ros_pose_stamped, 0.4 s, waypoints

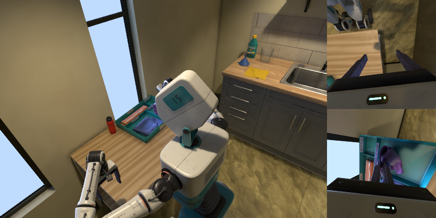R 723 -453 123, 49 3 -87, -87 -5 -49, 9. L 331 340 192, 0 0 -100, -5 100 0, 110. Base. Camera -289 524 1132, 55 -56 -62, -75 -66 -7
right_pose: {position: {x: 0.7231, y: -0.4525, z: 0.1229}, orientation: {x: -0.704, y: 0.663, z: -0.175, w: 0.186}}
right_gripper: {position: 0.0089}
left_pose: {position: {x: 0.3307, y: 0.3402, z: 0.1917}, orientation: {x: 0.023, y: -1.000, z: -0.001, w: 0.001}}
left_gripper: {position: 0.1098}
base: {forward: 0.0000, left: 0.0000, turn_left: 0.000}

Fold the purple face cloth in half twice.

right_pose: {position: {x: 0.7300, y: -0.4539, z: 0.1133}, orientation: {x: -0.703, y: 0.663, z: -0.177, w: 0.188}}
right_gripper: {position: 0.0058}
left_pose: {position: {x: 0.3302, y: 0.3396, z: 0.1914}, orientation: {x: 0.023, y: -1.000, z: -0.001, w: 0.001}}
